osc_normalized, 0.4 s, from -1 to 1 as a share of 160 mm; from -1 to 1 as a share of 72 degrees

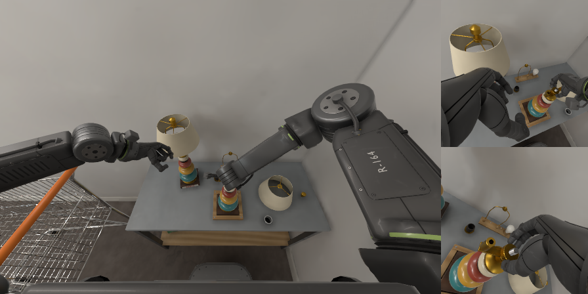R 454 -39 311, 0 1 -100, 97 -25 0, 27, tips 12 18 105, 20 58 105, 5 58 105, -8 33 54, -18 33 49. L 411 163 472, -25 -64 -72, -95 3 31, 23, tips 13 -15 91, 14 -64 91, 5 -37 63, -8 -33 55, -18 -33 50. Base. Head 0 48. Camera 133 3 860, 67 0 -74, 0 -100 0

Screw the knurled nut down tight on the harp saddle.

[0.005, -0.003, 0.001, 0.000, -0.006, 0.436, 0.41, 0.006, 0.019, 0.001, -0.007, -0.018, -0.001, 0.000, -0.018, -0.001, 0.000, 0.000, 0.012, 0.000, 0.000, 0.000, 0.000, -0.005, 0.000, 0.000, 0.000, 0.000, 0.41, 0.000, 0.000, 0.000, 0.000, 0.000, 0.000, 0.000, 0.000, 0.000, 0.000, 0.000, 0.000, 0.000, 0.000, 0.000, 0.000, 0.000, 0.000, 0.000, 0.000]
